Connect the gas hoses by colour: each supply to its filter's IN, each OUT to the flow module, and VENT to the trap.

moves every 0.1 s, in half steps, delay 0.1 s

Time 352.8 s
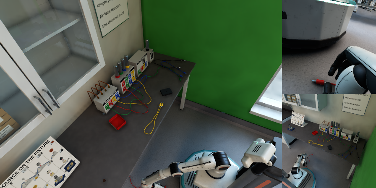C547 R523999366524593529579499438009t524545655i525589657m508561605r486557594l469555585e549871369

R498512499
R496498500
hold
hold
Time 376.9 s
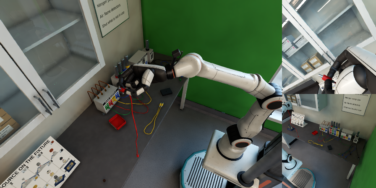C547 R473618361432527432429500570000t526553654i526580656m509564589r486561580l469559572e634650375

Rt504530481i507471479
Rt503526484i506474482m500500498r499501498l500501499
Rt502523487i505478485m500501496r499501497l500501497
Rt501519490i504481488
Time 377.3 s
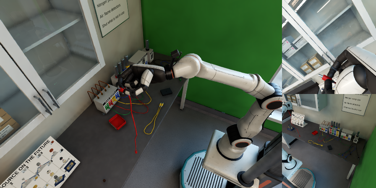C547 R473618361432527432429500571000t526553654i526580656m509565587r485562578l468560571e634650375

R503500502t501514493i503485491m500501499r500501498l500500499
R505500503m500500501r500501500l501500501
hold
Rm500499502r500500502l501499502
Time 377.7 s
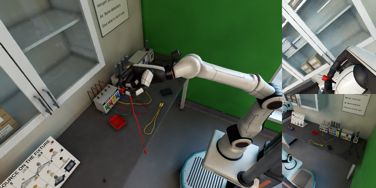C547 R473618362432527432430500571000t526553654i526580656m509565586r486562577l468560570e634650375

hold
hold
B501498500
B507492500
